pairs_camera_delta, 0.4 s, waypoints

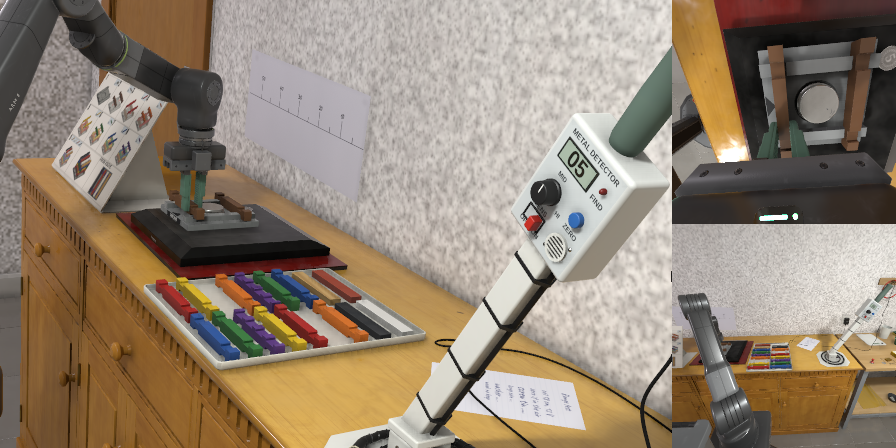R -281 -39 1778, -10 96 27, 86 -5 51, 15. Base. Camera 559, 10 -96 -27

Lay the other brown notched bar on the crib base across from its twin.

position x=-1 y=+7 z=+2 rotation rx=-0.3 ry=-0.1 rz=+0.2 grip=-7 | base forward=+1 left=+1 turn_left=+0.0
